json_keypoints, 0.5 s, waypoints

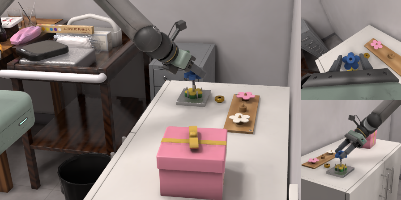R 513 504 93, 45 62 -64, 81 -59 0, 54. Camera 778 -790 578, -28 87 -40, 96 28 -5
{"arm": {"points": [458.6, 429.1, 169.8, 482.5, 525.9, 93.4, 542.8, 482.3, 93.2]}}

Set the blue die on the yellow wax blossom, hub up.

{"arm": {"points": [459.2, 429.0, 165.9, 488.2, 522.3, 89.7, 538.5, 485.8, 89.4]}}
